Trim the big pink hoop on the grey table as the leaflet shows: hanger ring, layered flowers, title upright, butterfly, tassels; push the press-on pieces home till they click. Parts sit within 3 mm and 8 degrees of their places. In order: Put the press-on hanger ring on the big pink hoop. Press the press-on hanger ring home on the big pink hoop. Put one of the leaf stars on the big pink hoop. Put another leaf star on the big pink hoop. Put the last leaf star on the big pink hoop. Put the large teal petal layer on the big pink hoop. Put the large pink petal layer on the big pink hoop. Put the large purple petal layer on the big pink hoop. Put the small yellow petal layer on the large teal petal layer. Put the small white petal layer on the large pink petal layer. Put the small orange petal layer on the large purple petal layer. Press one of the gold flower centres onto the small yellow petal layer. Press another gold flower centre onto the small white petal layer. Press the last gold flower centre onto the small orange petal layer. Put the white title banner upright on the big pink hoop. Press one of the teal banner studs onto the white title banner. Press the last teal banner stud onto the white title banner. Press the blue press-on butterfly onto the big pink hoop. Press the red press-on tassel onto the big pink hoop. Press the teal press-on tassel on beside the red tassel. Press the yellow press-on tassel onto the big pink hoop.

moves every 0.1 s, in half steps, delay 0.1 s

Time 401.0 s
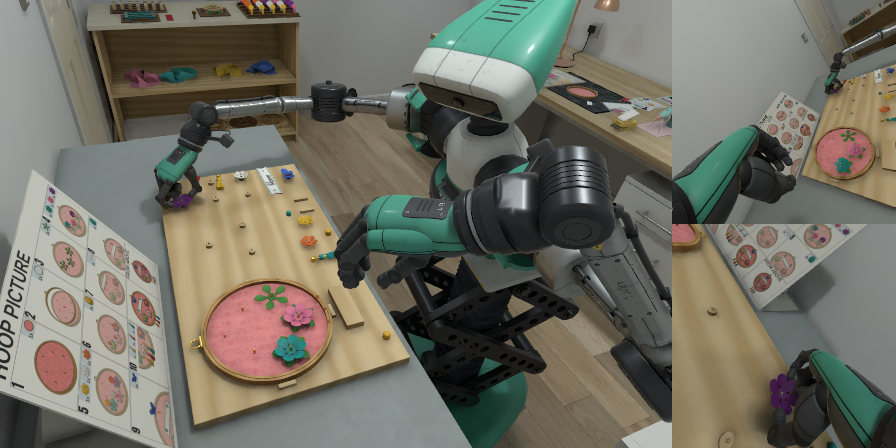C538 R415666476500600500438500422026t516518606i516575608m507544574r490540566l479539559e501622537 L517587342476597511588526461012t515467625i521440625m504440626r488439622l472437609e604608329

Rt500501500i500499500
Rt500503499i500497498m500500499r500500499l500501499
Rt500505499i500494497m500500497r500500497l501500497
R500500500l501501497
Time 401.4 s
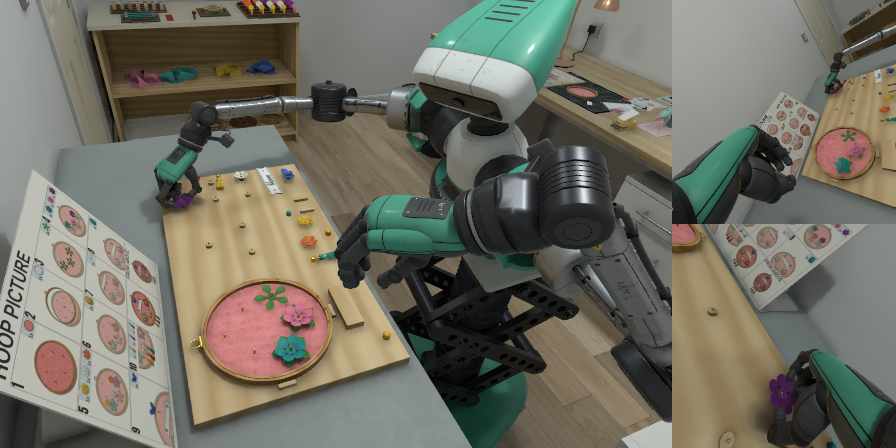C538 R415666476500600500438500422024t516519606i517574608m507544573r490540565l479539559e501622537 L517587342476597511588526461012t515467625i521440625m504440626r488439622l472437609e604608329

Rt500506499i501493498m500500497r500500497
Rm500500497r500500497l501500498
Rm500500497l500500498
Rm500500497r500500497l500500498
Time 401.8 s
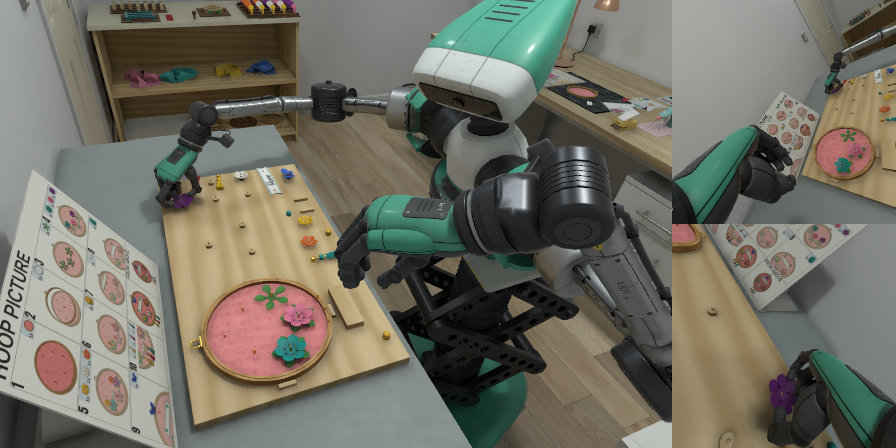C538 R415666475500600500438500422024t516520606i516574608m507544569r491540561l479539555e501622537 L517587342476597511588526461012t515467625i521440625m504440626r488439622l472437609e604608329

hold
R502490500m500500497r500501497l500501498
R502470499
R515458483t500506499m500500497l500501498e499478506
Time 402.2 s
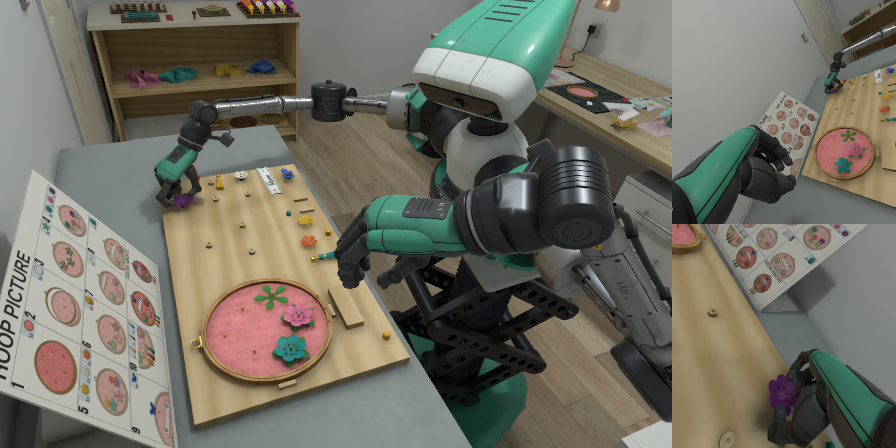C538 R416665476500600500438500422023t516520606i517573607m507544566r491541558l479540553e501621537 L517587342477597511588526461012t515467625i521440625m504440626r488439622l472437609e604608329

R536458456t501505499i501495499m500501498r499501499e502476509
R556470436t500503499i500497499m500501499
R565482426t500504499i500496499m500500501r499501500l500500501
R569496423t500505499i501495499
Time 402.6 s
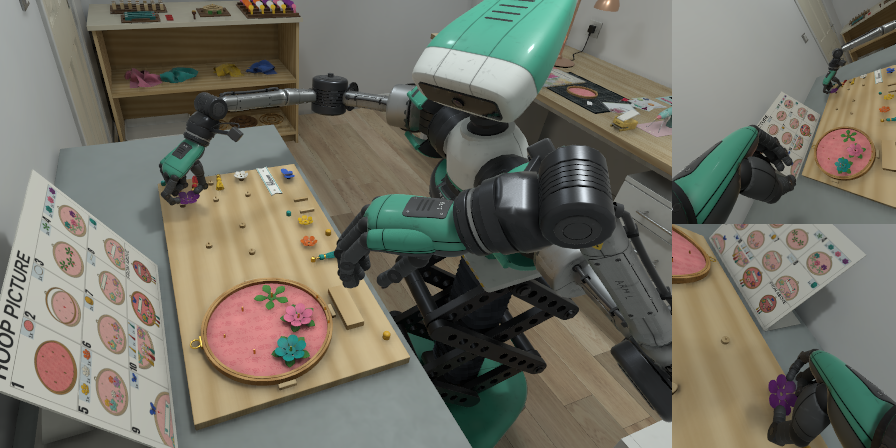C538 R424657465500600500438500422024t517520607i516573608m507545563r490542557l478541552e502617539 L517587342476597511588526461012t515467625i521440625m504440626r488439622l472437609e604608329

R569500419r500501500l500501500
R569500419500500498500t501506498i501494498m500501499r500501499
R570498419t501507498i501493498l500501499e491490479
R570498419e490488477
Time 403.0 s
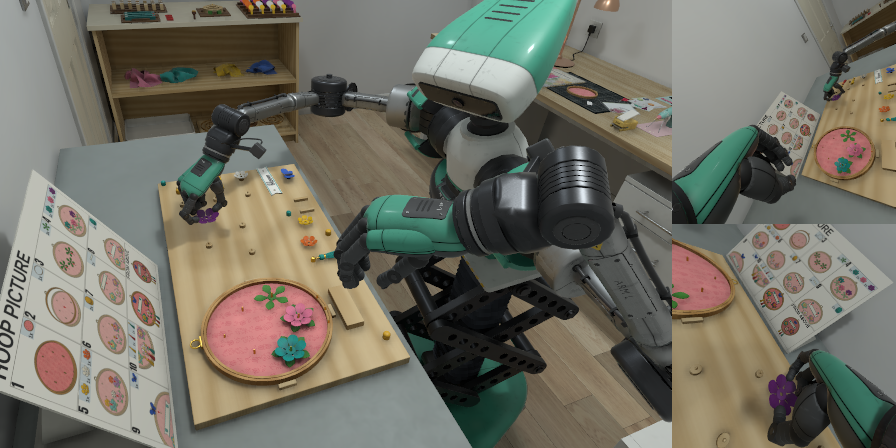C538 R439657448500600500438500422023t517520607i517573608m507545564r490543557l478542552e501618537 L517587342477597511588526461012t515467625i521440625m504440626r488439622l472437609e604608329

R570500421m500500499
R570502421
R568498420
R569498419
